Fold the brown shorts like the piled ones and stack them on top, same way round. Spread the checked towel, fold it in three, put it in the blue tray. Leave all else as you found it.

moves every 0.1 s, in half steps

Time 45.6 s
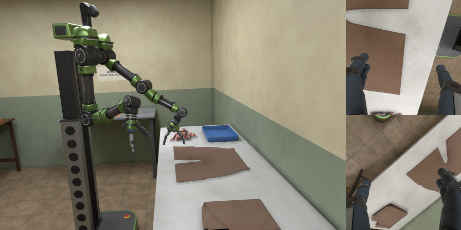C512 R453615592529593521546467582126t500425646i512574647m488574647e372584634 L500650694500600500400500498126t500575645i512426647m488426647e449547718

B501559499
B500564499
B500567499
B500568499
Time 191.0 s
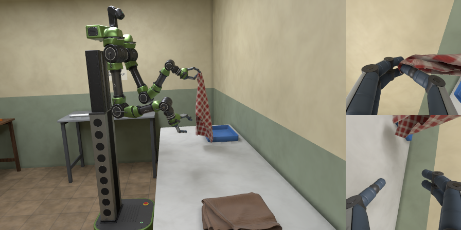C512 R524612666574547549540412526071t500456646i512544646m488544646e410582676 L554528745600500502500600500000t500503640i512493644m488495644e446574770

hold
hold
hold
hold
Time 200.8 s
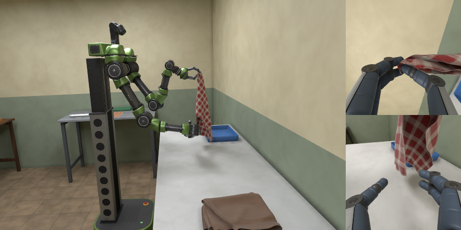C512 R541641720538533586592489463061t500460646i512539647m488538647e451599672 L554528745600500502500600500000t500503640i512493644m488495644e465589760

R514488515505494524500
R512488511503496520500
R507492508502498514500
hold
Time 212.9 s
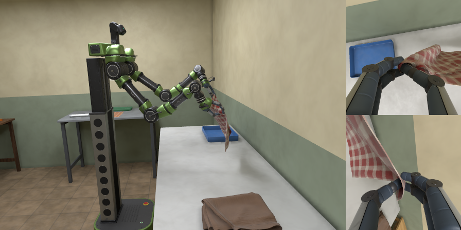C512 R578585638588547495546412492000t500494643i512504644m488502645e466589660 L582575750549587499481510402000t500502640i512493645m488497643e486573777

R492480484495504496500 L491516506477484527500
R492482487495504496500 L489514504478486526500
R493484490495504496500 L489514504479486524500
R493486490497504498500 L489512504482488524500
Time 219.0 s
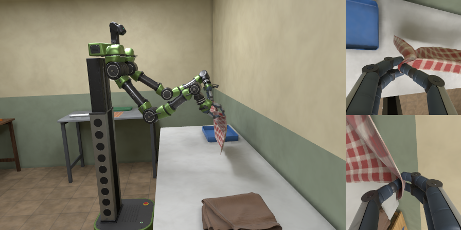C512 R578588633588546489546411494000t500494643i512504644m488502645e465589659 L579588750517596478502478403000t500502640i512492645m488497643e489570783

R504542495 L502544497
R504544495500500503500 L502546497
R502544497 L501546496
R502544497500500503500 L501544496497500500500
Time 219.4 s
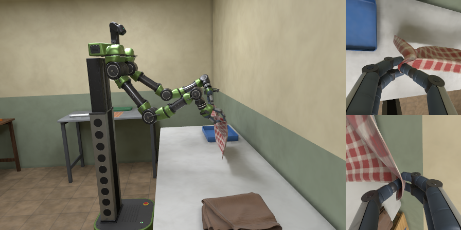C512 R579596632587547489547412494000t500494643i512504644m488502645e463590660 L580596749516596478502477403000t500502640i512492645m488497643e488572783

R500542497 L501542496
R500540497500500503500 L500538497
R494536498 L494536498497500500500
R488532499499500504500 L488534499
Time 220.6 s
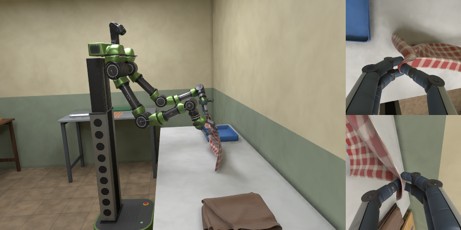C512 R566616631584554490553416493000t500494643i512504644m488502645e451598662 L567615747513596474502473404000t500502640i512492645m488497643e475585783

R451534498 L452534501498502503500
R453536499501500506500 L453536502498500503500
R452536501 L454536501498500503500
R452536501501500506500 L452538501496500505500
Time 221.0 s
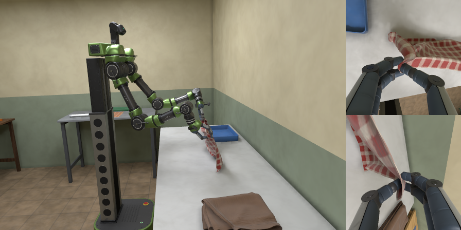C512 R557622630582556490556417493000t500494643i512504644m488502645e445601663 L559622747511595472502472404000t500502640i512492645m488497643e468591784

R449538501 L450540500496502505500
R449538501501500506500 L449540501
R447540500 L449540501498502503500
R447540500501500506500 L447540500498502503500
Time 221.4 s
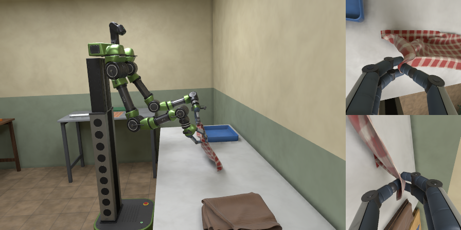C512 R549630630580559490558419492000t500494642i512504644m488502645e437604665 L550629747509595470502470405000t500502640i512492645m488497643e460596784

R446540502 L447542500496500505500
R447540500501500506500 L446542502496500505500
R447540500 L446540502
R447540500501500506500 L447540500496502502500
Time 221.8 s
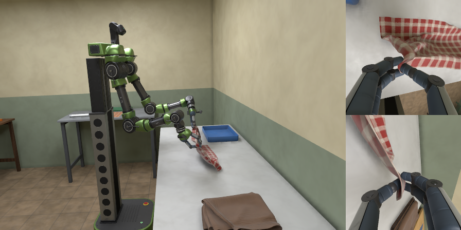C512 R539637630579561490560421492000t500494642i512504644m488502645e429606667 L541637747507595469502468405000t500502640i512492645m488497643e452600785

R446538502501500506500 L447540500496502502500
R447538500501500506500 L447540500496502505500
R447538500499500504500 L449538501
R450536500499500504500 L450538500498500503500
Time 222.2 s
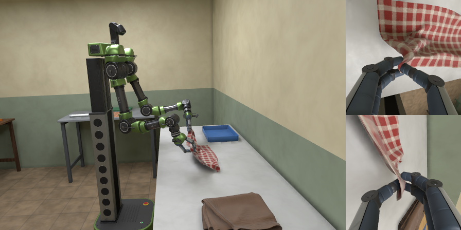C512 R531643630577563491563423492000t500494642i512504644m488502645e422608670 L533643746505594467502467406000t500502640i512492645m488497643e444604785

R450536500501500506500 L452536501496502502500
R450536500501500506500 L452536501495502504500
R450536500501500506500 L450538503496502505500
R449538501500500507500 L450538500496502505500
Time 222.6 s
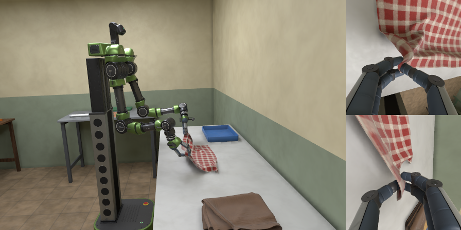C512 R522651630575566491566425492000t500495642i512504644m488502645e416609673 L524651746502593464501464407000t500502640i512492645m488497643e436606786

R452536501500500507500 L449538501496502505500
R450536500500500507500 L450538500495500504500
R450536500502500507500 L452538501495500504500
R450536500502500507500 L450538500495502504500
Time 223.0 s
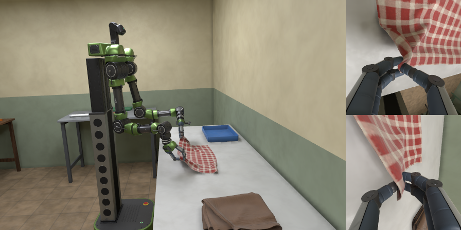C512 R513658630572569492569428491000t500495642i512504644m488502645e411609675 L515657746500592462502462408000t500502640i512492645m488497643e429608786

R453534499501500506500 L452534501
R454532501500500507500 L454534501498502503500
R457530500500500507500 L457530500496502505500
R457528500501500506500 L457530500496502505500
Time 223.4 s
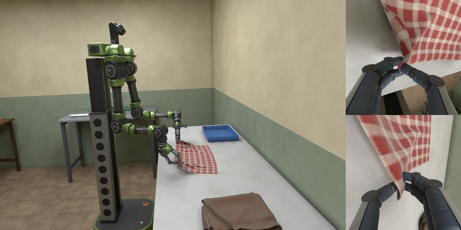C512 R505664629569572492572431491000t500495642i512504644m488502645e407609678 L507663746498592460501460408000t500502640i512492645m488497643e423608786

R461526498501500506500 L460526500495502504500
R463522499501500506500 L462524501495502504500
R464520501501500506500 L466522502
R467518500501500506500 L466520502498500503500
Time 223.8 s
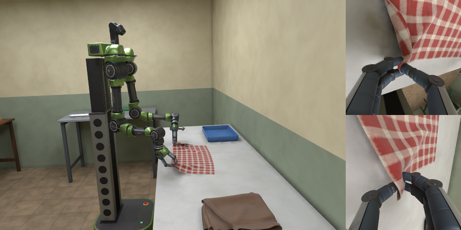C512 R499668629566574492574433491000t500495642i512504644m488502645e404609680 L501668746495590458501458409000t500502640i512492645m488497643e419609786

R467518500501500506500 L467518500
R467518500501500506500 L467518500498500503500
R467518500 L467518500
R470514500499500504500 L469516501498502503500
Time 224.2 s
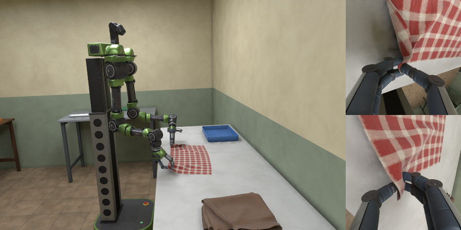C512 R493671629564576493576435491000t500495642i512504644m488502645e402608682 L495671746494590456502456410000t500502640i512492645m488497643e415609786

R473512499499500504500 L472514501
R477510500501500506500 L474512501497502500500
R482508501 L482508501497502500500
R487506500502500504500 L487506500
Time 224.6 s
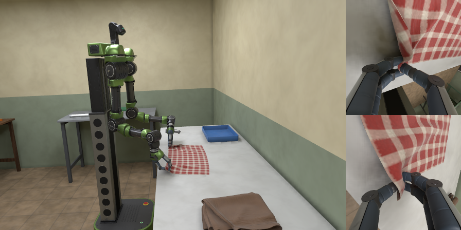C512 R490673629562578493578438490000t500495642i512504644m488502645e400608683 L491673746493589455501455411000t500502640i512492645m488497643e412609786

R492502501500500503500 L493502500499500502500
hold
hold
hold
R497500498 L498500503
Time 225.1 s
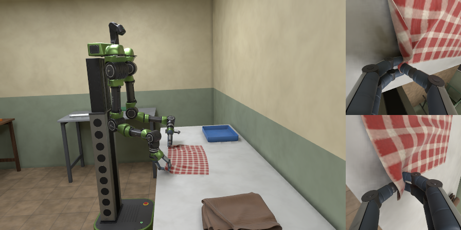C512 R489674629561579493578438490000t500495642i512504644m488502645e400608683 L491674746492589455502455411000t500502640i512492645m488497643e412609786

R496500495 L498500506503500500500
R496500492500500503500 L497500510506500499500
R494500491 L496500515507500498500
R493500490 L495502516507498498500
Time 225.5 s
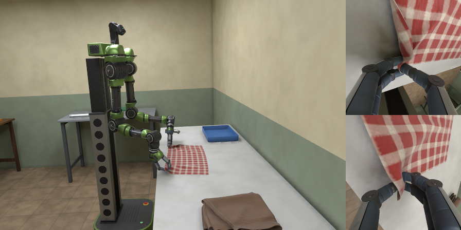C512 R489674628560580493579439490000t500495642i512504644m488502645e401608683 L491674748493590458501458409000t500502640i512492645m488497643e411609786

R493500490m500481490 L496502515507498498500t500484491
R493498492500500503500t500515492i500490495m500487493 L496500512508498499500t500490495i500514494m500509496
R493496492501500506500t500502499i500501500m500501499 L497498510511500498500t500503502i500503499m500498501
R494496495t500492503i500509502m500510501 L497498508512500497500t500512505i500495501m500490503
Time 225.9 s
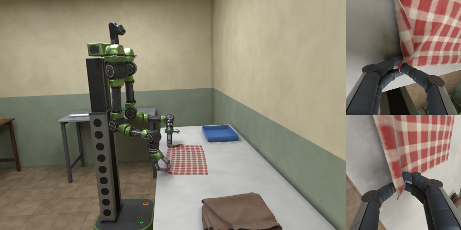C512 R487674626559581493580441490000t500494642i512505645m488503645e402608682 L490674750494593463502463407000t500503641i512492646m488496644e409609786

R494494495501500506500t500491503i500509502m500511501 L497498508515500496500t500515505i500493501m500488503
R494494495501500506500t500486504i500512502m500515502 L495498506515498496500t500517505i500490501m500486502
R494494495501500506500t500492501i500506501m500508501 L497498508514498498500t500509502i500494501m500492501
R491496496501500506500t500493500i500507500m500507500 L497498508514498498500t500506500i500494500m500494500
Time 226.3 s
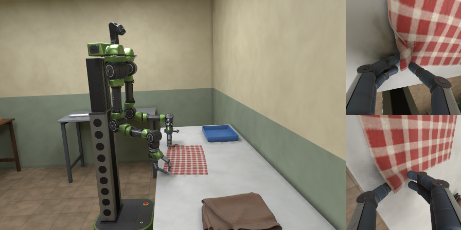C512 R487673625556582494582443490016t500483646i512516647m488516647e403608681 L490674751496595470502470405018t500518646i512484647m488483647e407609786

R491496496501500506500t500497500i500503500m500503500 L497498508514500498500
R489498494i500503500m500503500 L496498512512500497500
R485498494499500504500t500498500i500502500 L496500515512500497500t500501500i500498500
R482498491499498504500i500502500 L497500518512500497500m500499500
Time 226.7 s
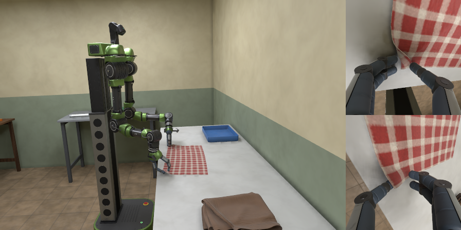C512 R485673624553584494584446490023t500479646i512519647m488519646e404609681 L490674754498598479502479402023t500521645i512480646m488480647e406609787

R479498491i500502500m500502500 L495500519514500498500t500501500m500499500
R476498489500498503500m500501500 L496500522512500497500i500499500
R473500489500498503500t500499500m500502500 L496500525512500497500t500501500i500499500m500499500
R473500489500498503500i500501500m500501500 L495500526512500497500m500499500
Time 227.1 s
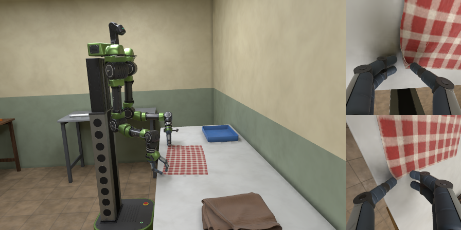C512 R481673622552585495585448491026t500478646i512521647m488521647e404608682 L489674758499599486501486401025t500522645i512479647m488480647e404608787

R473500492500498503500t500498500i500501500m500501500 L495500526513500500500t500501500i500498500m500498500
R476498495500498503500t500499500 L498500526513498500500
R478496496500496503500t500499500i500502500m500501500 L498498526511498498500t500502500
R480490497500494503500t500499500 L499492527510498497500m500499500
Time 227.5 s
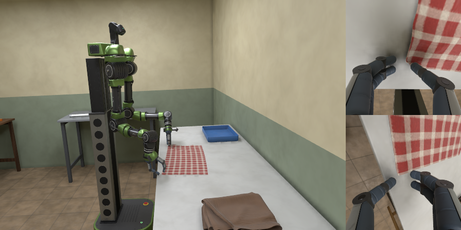C512 R477673621550586496586449492028t500477646i512522647m488522647e403608683 L489674762500600494502494400028t500523645i512478647m488478647e403608787

R480480500500492500500m500502500 L498484529508498499500i500499500m500499500
R482470504500490500500t500499500 L500474530507498500500m500499500
R482462507498490499500t500499500i500501500 L499468527507496500500t500501500i500498500m500498500
R485464506498488499500t500499500m500501500 L500468523506496499500m500499500
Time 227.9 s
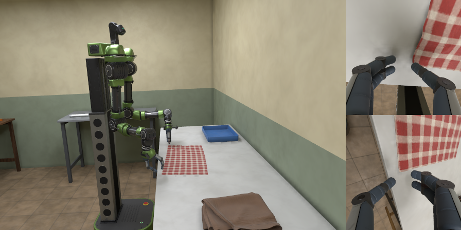C512 R474668622551586499586449497030t500476646i512523647m488523647e402608684 L489670767500600498504498400030t500524645i512477647m488477647e403608786

R489470504500490497500 L500474517506496499500i500499500
R493482502501492498500 L499484512
L498492506
hold
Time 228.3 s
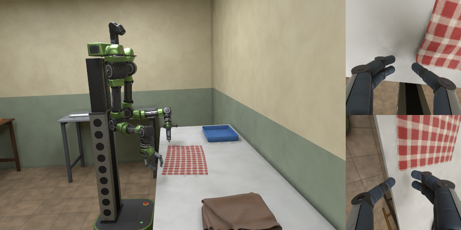C512 R473665622551586501586449501031t500475646i512524647m488524647e401608685 L489667769500600500505500400031t500525645i512476647m488476647e402608786

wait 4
R500498500 L498500499
hold
hold
R498500499 L500498500
hold
hold
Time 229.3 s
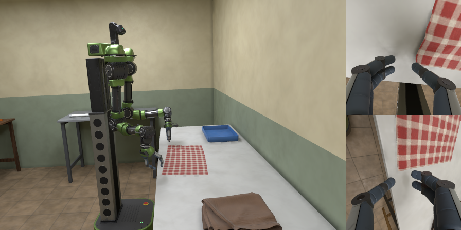C512 R473665622551586501586449501031t500475646i512524647m488524647e401608685 L490667769500600500505500400031t500525645i512476647m488476647e402608786

R510494510497492500500t500499500i500501500 L500496503500498500500t500501500m500499500
R521492521496482502500m500501500 L502492504500494500500i500499500
R530488530496474502500 L504486508500492500500
R532488534495472504500t500499500i500501500 L506486509501492498500t500501500m500499500
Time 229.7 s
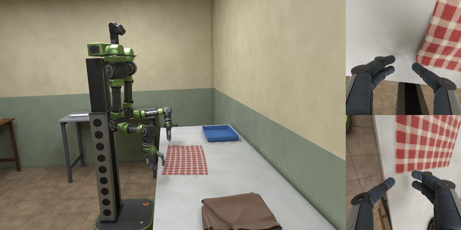C512 R476664625550586504586450509033t500474646i512524647m488524647e401608684 L490666770500600500508500400033t500526645i512476647m488476647e402608786

R534488538495470504500m500501500 L506484509501492498500
R534488541493468502500i500501500 L506484509503492500500i500499500m500499500
R533486545493466502500 L506482509502490501500
R534484548493464502500t500499500i500501500m500501500 L506482509500490500500t500501500m500499500
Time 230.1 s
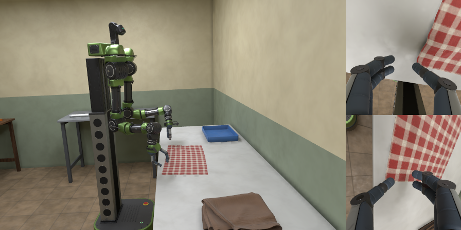C512 R482662632547588510583452528034t500474646i512525647m488525647e401608682 L491663771500600501513501401034t500526645i512475647m488475647e403608786

R536484552495464504500 L506482509501490498500
R535484554493464502500m500501500 L506482509501490498500i500499500
R535482557493462502500 L507480510501490498500
R532482560492460504500t500499500i500501500m500501500 L507480510501488498500t500501500m500499500
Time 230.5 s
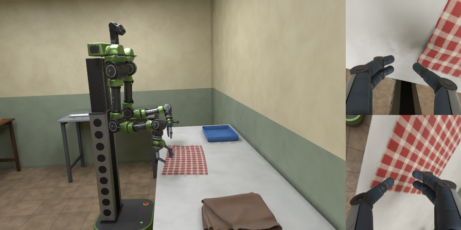C512 R489659641542589516576456548036t500473646i512526647m488526647e402608680 L493660773501600502519501402036t500527645i512474647m488474647e403608786

R532482564492460504500 L507478510500488500500
R529482567492460504500m500501500 L506478509500488500500i500499500
R527480571492458501500 L506478512500488500500
R526480572492458501500t500499500i500501500m500501500 L506478512501488498500t500501500m500499500
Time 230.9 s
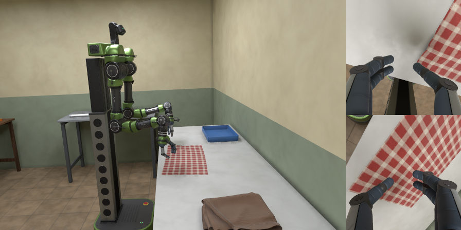C512 R494656653535591521563461567037t500472646i512527647m488527647e403609678 L494657775501600502526502404037t500528645i512473647m488473647e403608786

R523478575492458501500 L506476512501488498500
R522478577490458503500i500501500m500501500 L504476511501488498500i500499500m500499500
R517478580490456503500 L504476511500486497500
R514480581490456503500t500499500i500501500m500501500 L506476512498486499500t500501500i500499500m500499500
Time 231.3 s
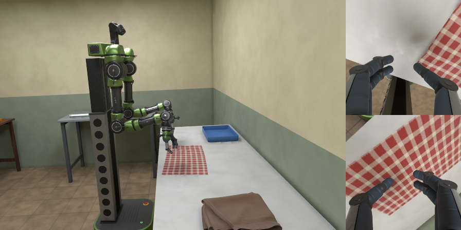C512 R498653667528593523543466584039t500471646i512527647m488528647e405609676 L496653777501600502534502406039t500529645i512473647m488473647e403608786

R510478583490456503500 L506476512498486499500
R507478583492456501500i500501500m500501500 L506476512500488500500i500499500m500499500
R503476585490456500500 L504476511501488498500
R499476584490458500500t500499500i500501500 L504476511501486498500t500501500i500499500m500499500
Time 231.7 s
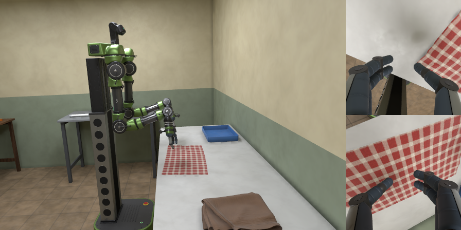C512 R500649682520595524519472594041t500471646i512528647m488528647e408609676 L497649779502600502541501409040t500529645i512472647m488472647e404608785

R493476585490458500500 L503476510500486497500
R490476586490458500500m500501500 L503474510498486499500i500499500
R488476586490458500500 L503474510498486499500
R486476585490458500500t500499500i500501500 L504476511498488499500t500501500i500499500m500499500
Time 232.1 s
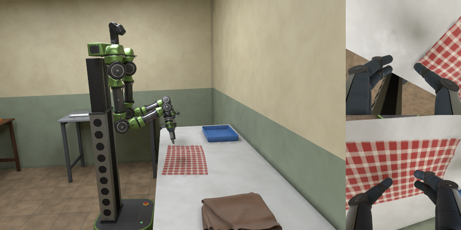C512 R498645697514597521495479598042t500470646i512529647m488529647e410609676 L498644780502600502549500413042t500530645i512471647m488471647e404608785

R480476583490460500500m500501500 L504476511500488497500
R477476580490460500500i500501500 L503476510500488497500i500499500m500499500
R472476579490460500500 L501476508498486499500
R472476577491462498500t500499500i500501500m500501500 L501476508498486499500t500501500i500499500m500499500
